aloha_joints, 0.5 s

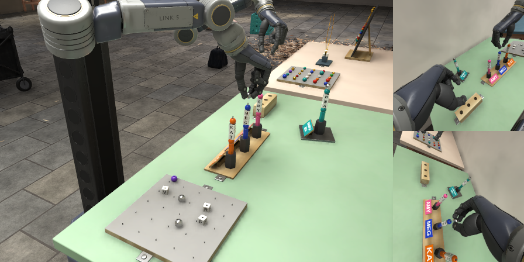R joints 32 62 -87 84 65 -53 -5, 524 -24 171, 0 0 -100, 57 82 0, 7, tips 14 35 125, 25 57 126, 6 56 125, -10 42 59, -22 41 54. L joints 68 24 -35 95 62 -92 -30, 451 302 205, 1 -41 -91, -93 33 -15, 18, tips 15 -23 124, 15 -71 126, 6 -43 74, -10 -40 66, -21 -39 59. Torso joints 705. Base. Camera 824 -792 487, -45 76 -47, 86 51 0
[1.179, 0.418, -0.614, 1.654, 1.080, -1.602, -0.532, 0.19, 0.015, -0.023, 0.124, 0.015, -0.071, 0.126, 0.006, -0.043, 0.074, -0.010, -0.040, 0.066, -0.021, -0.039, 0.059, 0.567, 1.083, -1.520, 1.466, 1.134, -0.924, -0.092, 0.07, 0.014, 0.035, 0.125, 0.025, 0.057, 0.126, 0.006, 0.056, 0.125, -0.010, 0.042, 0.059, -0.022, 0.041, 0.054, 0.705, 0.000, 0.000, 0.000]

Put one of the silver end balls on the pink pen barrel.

[1.180, 0.417, -0.614, 1.656, 1.081, -1.604, -0.530, 0.19, 0.015, -0.023, 0.124, 0.015, -0.070, 0.125, 0.006, -0.043, 0.074, -0.010, -0.040, 0.066, -0.021, -0.039, 0.060, 0.280, 1.102, -1.470, 1.286, 1.103, -0.878, -0.026, 0.00, 0.015, 0.043, 0.122, 0.024, 0.053, 0.125, 0.006, 0.054, 0.124, -0.010, 0.042, 0.059, -0.021, 0.041, 0.054, 0.704, 0.000, 0.000, 0.000]
